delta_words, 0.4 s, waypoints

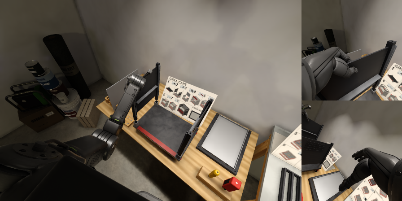R 525 456 69, -16 86 49, 7 -49 87, 81, tips 13 -10 103, 18 89 104, 3 90 105, -11 90 102, -24 88 86. L -53 504 603, 40 79 47, 68 9 -73, 0, tips 14 -31 104, 17 -42 105, 4 -40 104, -10 -37 101, -22 -38 91. Base. Head 24 49. Camera 960, 0 75 66, 100 0 0

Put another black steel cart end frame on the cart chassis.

R near 1t500500500i500500500m500500500r500500500l500500500 L left 1 down 14 near 2 tipaway 0t506460472i498525484m501510494r502505497l500500500 B500500500 E500500
